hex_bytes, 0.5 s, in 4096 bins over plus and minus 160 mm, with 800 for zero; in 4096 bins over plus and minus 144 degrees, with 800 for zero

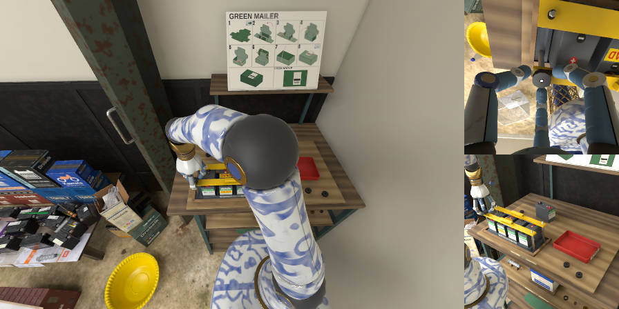R -149 558 371, 1 100 0, 94 -1 -34, 35, tips 0 -25 147, 22 13 146, -22 13 146. Base. Camera 1549, 0 74 67, 100 0 0

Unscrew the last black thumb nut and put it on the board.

801800806800801773D848008438027B97D180783F7D9808800800800
